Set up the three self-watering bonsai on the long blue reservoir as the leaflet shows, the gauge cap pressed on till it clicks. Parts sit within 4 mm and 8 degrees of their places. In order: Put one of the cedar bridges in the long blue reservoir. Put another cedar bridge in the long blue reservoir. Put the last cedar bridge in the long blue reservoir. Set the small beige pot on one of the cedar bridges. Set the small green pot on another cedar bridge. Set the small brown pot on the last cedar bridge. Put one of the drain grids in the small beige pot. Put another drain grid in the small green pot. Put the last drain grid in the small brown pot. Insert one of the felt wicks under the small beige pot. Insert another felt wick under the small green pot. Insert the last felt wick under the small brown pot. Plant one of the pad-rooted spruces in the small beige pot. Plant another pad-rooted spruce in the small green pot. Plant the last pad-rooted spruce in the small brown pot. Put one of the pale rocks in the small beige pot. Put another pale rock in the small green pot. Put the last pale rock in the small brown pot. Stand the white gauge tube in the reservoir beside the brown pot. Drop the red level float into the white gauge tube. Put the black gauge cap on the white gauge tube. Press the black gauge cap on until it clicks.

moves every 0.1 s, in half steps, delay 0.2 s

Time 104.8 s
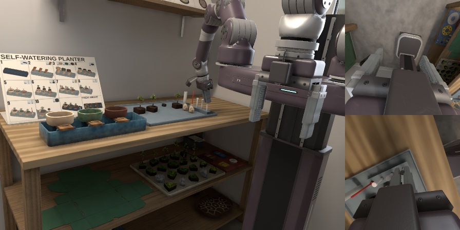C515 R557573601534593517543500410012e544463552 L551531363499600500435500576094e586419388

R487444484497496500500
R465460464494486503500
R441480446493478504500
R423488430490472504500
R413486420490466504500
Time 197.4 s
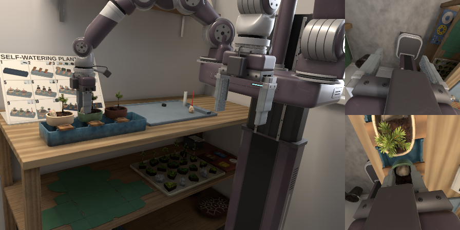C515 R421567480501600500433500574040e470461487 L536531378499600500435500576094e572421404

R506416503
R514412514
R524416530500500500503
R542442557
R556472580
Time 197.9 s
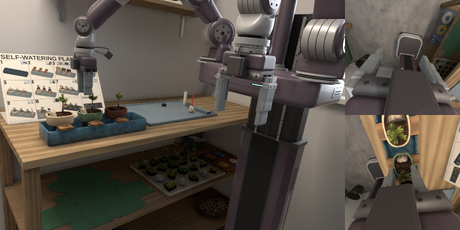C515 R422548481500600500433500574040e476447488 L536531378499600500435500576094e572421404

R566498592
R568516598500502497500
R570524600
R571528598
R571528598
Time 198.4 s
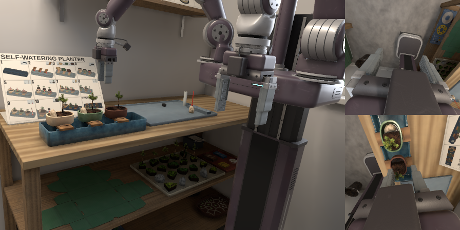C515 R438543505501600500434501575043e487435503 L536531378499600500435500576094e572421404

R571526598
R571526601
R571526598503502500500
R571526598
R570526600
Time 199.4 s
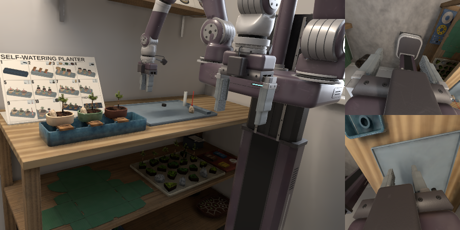C515 R475558560500600499435501576043e501441538 L536531378499600500435500576094e572421404

R570528600503502500500
R570526600
R568526598
R564526591
R559530583
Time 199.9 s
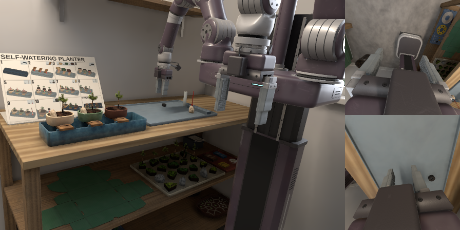C515 R492565584500600499435501576043e510449552 L536531378499600500435500576094e572421404

R542536560
R525540534
R513526513
R506508503
hold
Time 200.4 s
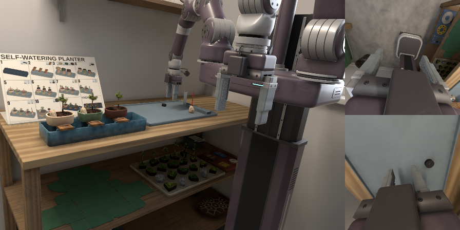C515 R506575603500600499435501576043e518462564 L536531378499600500435500576094e572421404

hold
hold
hold
R499498499
hold
R499498499
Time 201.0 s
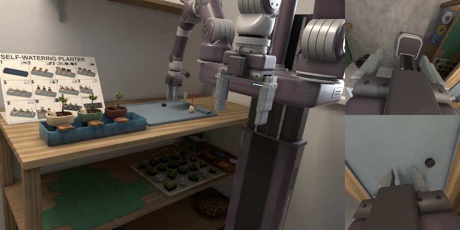C515 R506576604500600500435500576043e518462564 L536531378499600500435500576094e572421404

hold
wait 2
B497503500
B489512500
B479523501
B471532502
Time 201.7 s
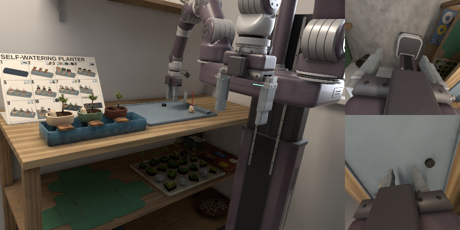C515 R507576603501600500435501576043e521462563 L537531378500600500435500576094e575421404

B466537502
B467536502
B472530502
B482520501
B492508500
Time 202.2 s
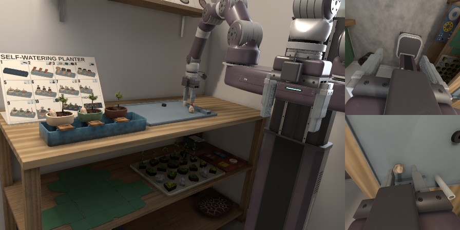C515 R532575600499600500435500576043e541462560 L564531374499600500435499576094e596421401

hold
hold
hold
hold
hold
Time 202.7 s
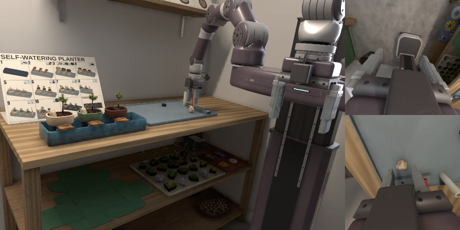C515 R534576600500600500435500576043e547462560 L566531375500600500435500576094e602421401

hold
hold
R499500499
hold
R501500499
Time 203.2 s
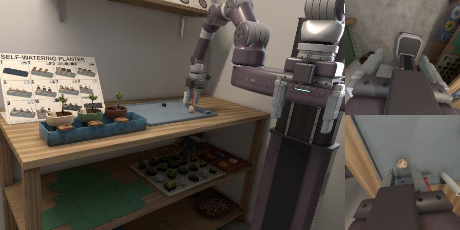C515 R535576599500600500435500576043e548462560 L567531374499600500435500576094e603421401

R501508499
R501520496
R500536497
R500546500
R501534499
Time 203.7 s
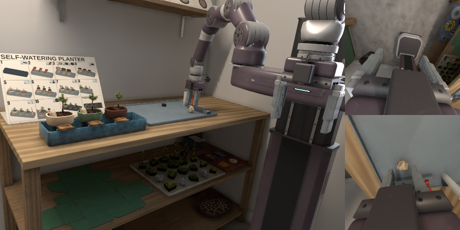C515 R535579599500600500435500576043e547464560 L567531374499600500435500576094e603421400

R501518499
hold
hold
hold
R500498497500500500497
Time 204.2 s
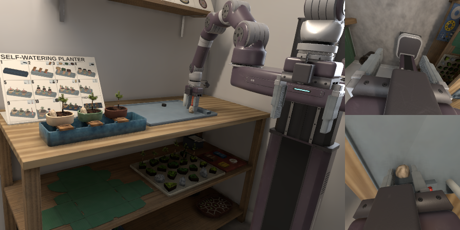C515 R535586599500600500435500576043e547471562 L567531374499600500435500576094e603421400

hold
R501498499500500500497
hold
R501498499501500501497
hold
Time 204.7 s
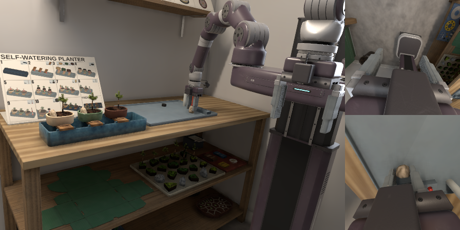C515 R535586599500600500435500576037e547471562 L567531374499600500435500576094e603421400

R501498499500500500497
hold
R499498499500500500497
hold
R501498499
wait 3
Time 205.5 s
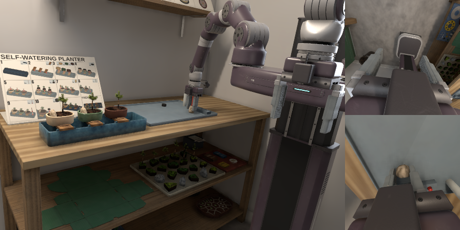C515 R535586599500600500435500576035e547471562 L567531374499600500435500576094e603421400

hold
hold
R501498496
hold
R501498499
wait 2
R500478497
R497458494
R485456481
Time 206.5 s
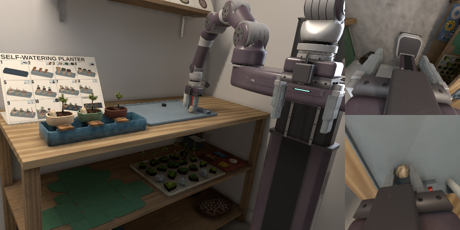C515 R535585599500600500435500576035e547469562 L567531374499600500435500576094e603421400

R469462463
R449464441
R432462424
R425462414500498503500
R424462412
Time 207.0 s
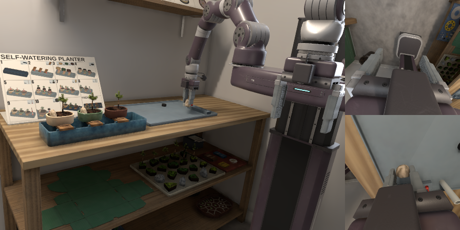C515 R524574587500600501435499576035e540457553 L567531374499600500435500576094e603421401

R424462412
R425462414
R424462415497500503500
R422460414
R422460414500500503500
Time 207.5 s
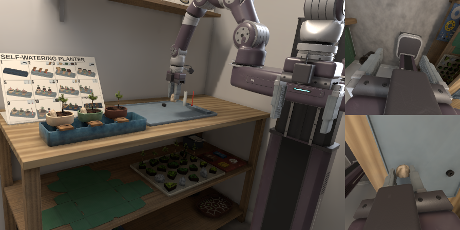C515 R504565566499600501434498575035e530448540 L567531374499600500435500576094e603421401

R424462412
R422462414497500503500
R422460414497500503500
R422460414
R422460414499498504500
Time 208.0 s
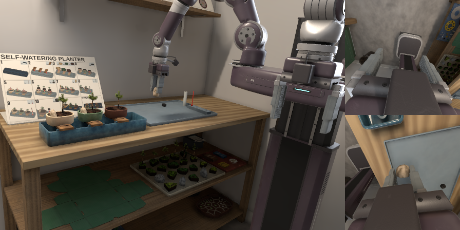C515 R482554543497600501434497575035e521441523 L567531374499600500435500576094e603421401

R422462414
R424460415
R421460415
R422460414
R424462415499500504500
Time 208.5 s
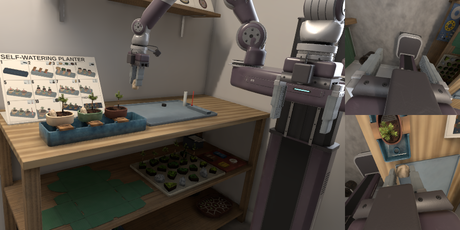C515 R460544519496600501434496575035e514439508 L567531374499600500435500576094e603421401

R429470421
R444506437500500500500
R461544457499500496500
R479570478499500496500
R494580494499500496500
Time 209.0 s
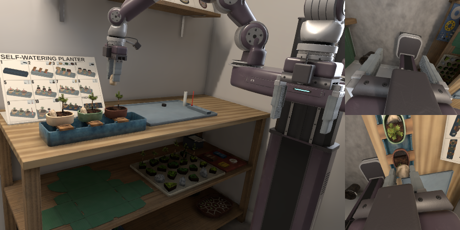C515 R442540499496600502434496575035e505445497 L567531374499600500435500576094e603421401

R503572500499500496500
R504556501500500497500
R503530500
hold
hold
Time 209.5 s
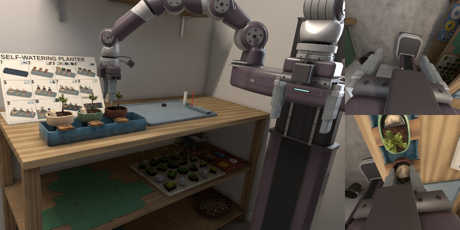C515 R440559498501600501434500575035e497461495 L567531374499600500435500576094e603421401

R504498501
hold
R506502500497500500500
R510506499
R511508500499500501500
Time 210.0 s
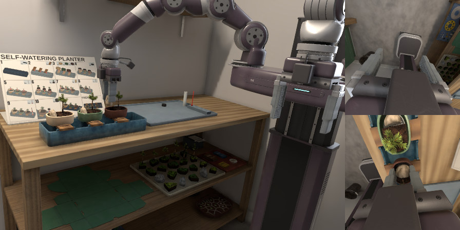C515 R440560498500600501434500575035e497462495 L567531374499600500435500576094e603421401

R508508500
R506514500
R503522500
R503522503
R506516503
